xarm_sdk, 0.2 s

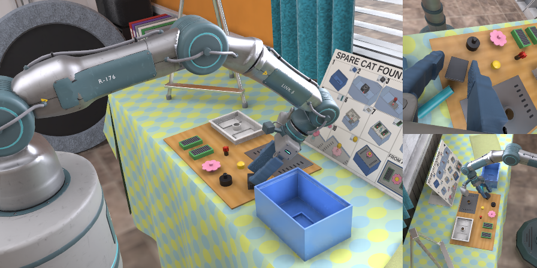R 586 -14 47, -57 41 -71, 58 82 1, 50. Camera 42 -838 726, 38 79 -49, 86 -49 -13
arm.set_servo_cartesian([586.1, -13.8, 47.1, 179.2, -44.7, 145.2])
arm.set_gripper_position(473)

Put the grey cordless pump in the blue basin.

arm.set_servo_cartesian([586.2, -14.3, 33.4, 179.2, -44.6, 145.2])
